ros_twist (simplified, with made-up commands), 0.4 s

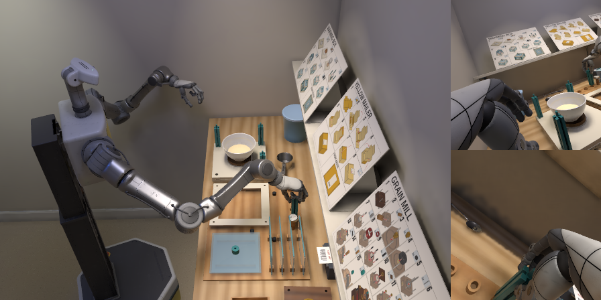R 781 -475 132, 12 -5 -99, 91 -38 13, 21, tips 15 31 134, 25 68 136, 7 68 135, -11 44 66. L 588 264 236, 19 -52 -83, -81 40 -44, 40, tips 14 -23 134, 26 -79 135, 7 -79 135, -11 -43 71. Base. Camera 139 -1576 1432, 24 74 -63, 93 -35 -6

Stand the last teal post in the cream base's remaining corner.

right_twist: {linear: {x: -0.001, y: 0.001, z: 0.034}, angular: {x: 0.00, y: 0.00, z: 0.00}}
right_gripper: {position: 0.006}
right_thumb: {thumb_x: 0.000, thumb_y: 0.000, thumb_z: 0.000}
right_index: {index_x: 0.000, index_y: 0.000, index_z: 0.000}
right_middle: {middle_x: 0.000, middle_y: 0.000, middle_z: 0.000}
right_ring: {ring_x: 0.000, ring_y: 0.003, ring_z: -0.011}
left_twist: {linear: {x: 0.000, y: 0.000, z: 0.000}, angular: {x: 0.00, y: 0.00, z: 0.00}}
left_gripper: {position: 0.040}
left_thumb: {thumb_x: 0.000, thumb_y: 0.000, thumb_z: 0.000}
left_index: {index_x: 0.000, index_y: 0.000, index_z: 0.000}
left_middle: {middle_x: 0.000, middle_y: 0.000, middle_z: 0.000}
left_ring: {ring_x: 0.000, ring_y: 0.000, ring_z: 0.000}
cmd_vel: {linear: {x: 0.000, y: 0.000}, angular: {z: 0.000}}
